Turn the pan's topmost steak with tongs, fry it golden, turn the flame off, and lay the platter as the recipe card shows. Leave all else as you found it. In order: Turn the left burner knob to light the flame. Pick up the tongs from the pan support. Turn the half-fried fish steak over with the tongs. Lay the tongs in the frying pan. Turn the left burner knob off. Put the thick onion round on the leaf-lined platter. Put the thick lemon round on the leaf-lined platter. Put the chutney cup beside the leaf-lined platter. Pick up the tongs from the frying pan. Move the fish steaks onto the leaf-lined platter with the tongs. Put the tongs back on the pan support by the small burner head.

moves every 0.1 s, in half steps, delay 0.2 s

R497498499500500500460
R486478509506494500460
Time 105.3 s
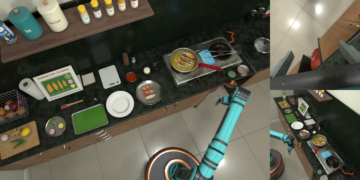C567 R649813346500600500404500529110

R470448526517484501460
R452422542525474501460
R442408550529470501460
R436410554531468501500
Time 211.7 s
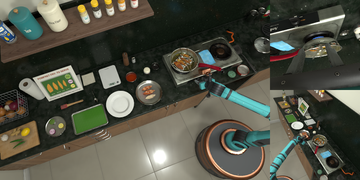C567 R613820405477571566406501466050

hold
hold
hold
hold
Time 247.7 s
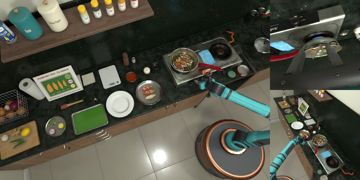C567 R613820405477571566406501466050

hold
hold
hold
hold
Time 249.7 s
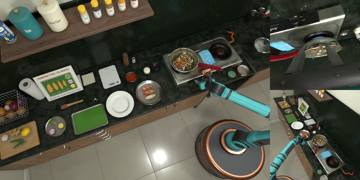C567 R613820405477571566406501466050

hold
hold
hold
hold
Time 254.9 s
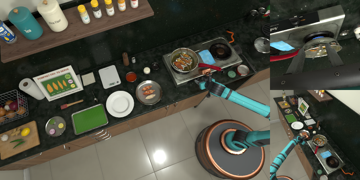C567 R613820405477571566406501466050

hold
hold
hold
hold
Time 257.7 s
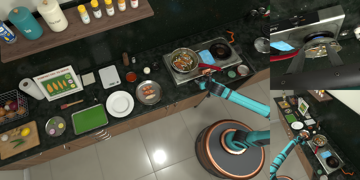C567 R613820405477571566406501466050

hold
hold
hold
hold
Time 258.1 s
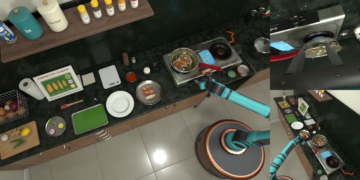C567 R613820405477571566406501466050

hold
hold
hold
hold
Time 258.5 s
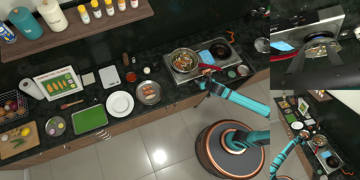C567 R613820405477571566406501466050

hold
hold
hold
hold
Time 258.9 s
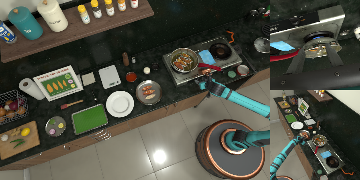C567 R613820405477571566406501466050

hold
hold
hold
hold
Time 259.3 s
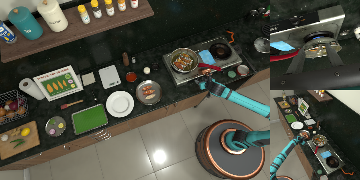C567 R613820405477571566406501466050

hold
hold
hold
hold
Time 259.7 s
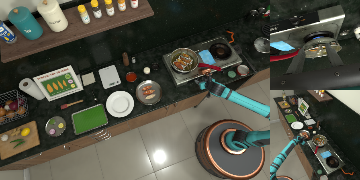C567 R613820405477571566406501466050

hold
hold
hold
hold
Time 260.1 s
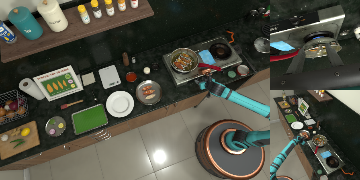C567 R613820405477571566406501466050

hold
hold
hold
hold
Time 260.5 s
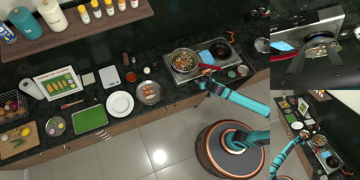C567 R613820405477571566406501466050

hold
hold
hold
hold
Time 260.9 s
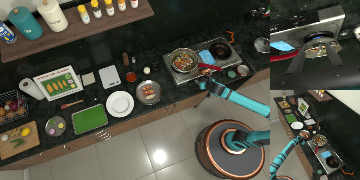C567 R613820405477571566406501466050

hold
hold
hold
hold
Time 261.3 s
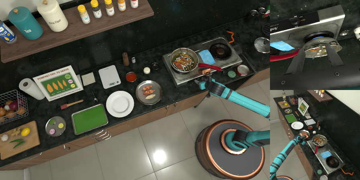C567 R613820405477571566406501466050

hold
hold
hold
hold
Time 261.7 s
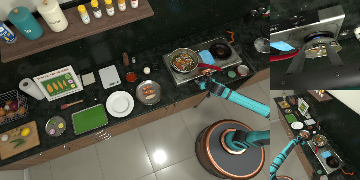C567 R613820405477571566406501466050

hold
hold
hold
hold
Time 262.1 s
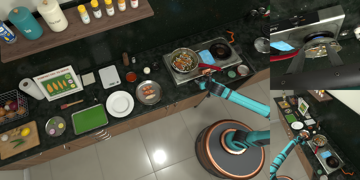C567 R613820405477571566406501466050

hold
hold
hold
hold
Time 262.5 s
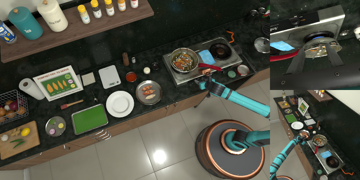C567 R613820405477571566406501466050

hold
hold
hold
hold
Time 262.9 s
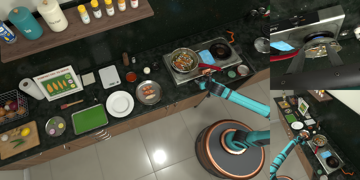C567 R613820405477571566406501466050

hold
hold
hold
hold
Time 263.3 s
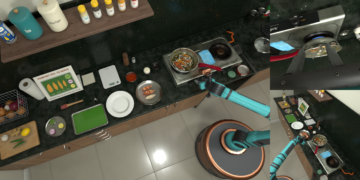C567 R613820405477571566406501466050

hold
hold
hold
hold
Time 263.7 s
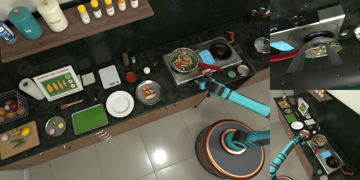C567 R613820405477571566406501466050

hold
hold
hold
hold
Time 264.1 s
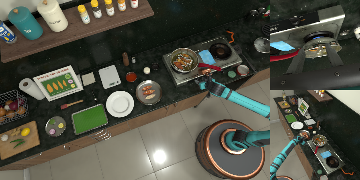C567 R613820405477571566406501466050

hold
hold
hold
hold
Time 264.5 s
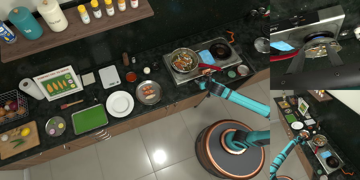C567 R613820405477571566406501466050

hold
hold
hold
hold
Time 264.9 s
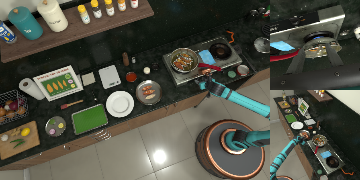C567 R613820405477571566406501466050

hold
hold
hold
hold
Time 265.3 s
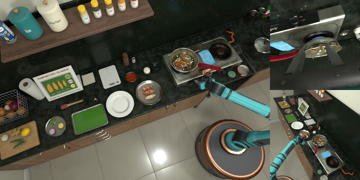C567 R613820405477571566406501466050

hold
hold
hold
hold
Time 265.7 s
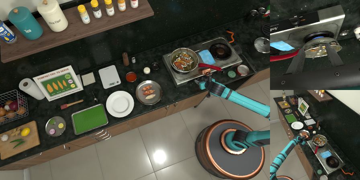C567 R613820405477571566406501466050

hold
hold
hold
hold
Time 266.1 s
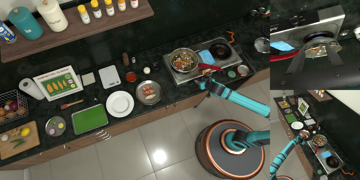C567 R613820405477571566406501466050

hold
hold
hold
hold
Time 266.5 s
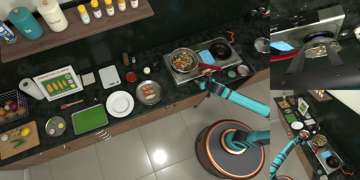C567 R613820405477571566406501466050

hold
R516520497516494480476
R530542498532488458500
R541560498545484440500
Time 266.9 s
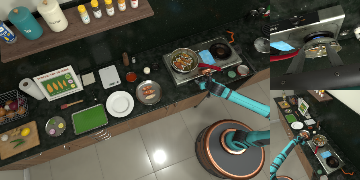C567 R613820405477571567406501466050

R544562498549482433500
R542562498550482432500
R539564500547482431500
R536568508543480429500
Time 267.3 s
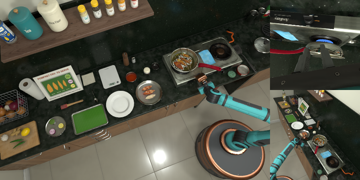C567 R619829405491558581416539463026

R533572513538480427500
R533580523530478426500
R529584531524480425500
R524584538520480428500
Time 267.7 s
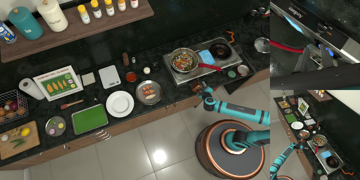C567 R625841406501538593444577469026

R518576540517482434500
R512558540513486450500
R504540540508490465500
R495522541504496482500
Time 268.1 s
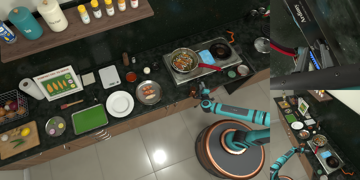C567 R628855413503526597484595475026

R490508539501498491500
R492500528
R496498513500500500482
hold
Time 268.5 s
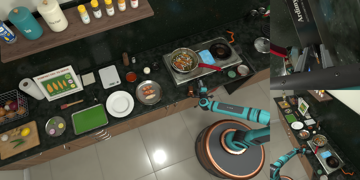C567 R628859420503523597496597477026

R502496500
hold
hold
R502496500500500500497
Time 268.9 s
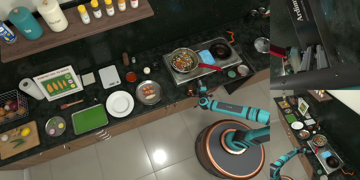C567 R627859421503523597496597477010

hold
hold
R502496500496506521500
R502496502491510542500
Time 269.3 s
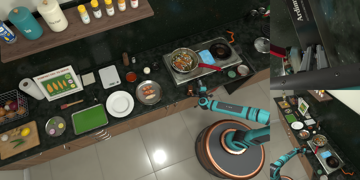C567 R627859421503523597496597477010

R502498501489516561500
R501498502488518566500
R500498503485518566500
R500498503483518564500
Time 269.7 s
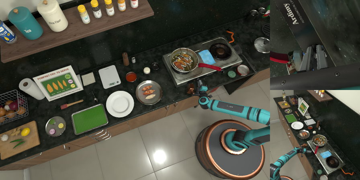C567 R627860421503528596473593474010

R499498504481516564500
R500498504477516563500
R498498504475516564500
R498498504475514561500
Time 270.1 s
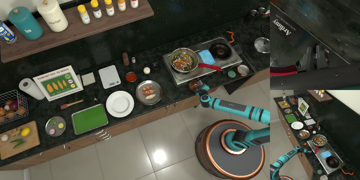C567 R627860421500539592439573469010

R498498504473512560500
R498498504473510558500
R498496504472508558500
R499496504471506555500
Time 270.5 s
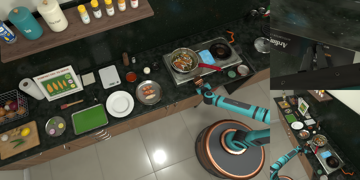C567 R626860420491552585416542466009

R499496504472504556500
R499496502473504552500
R499496502481504538500
R499494502490502520515
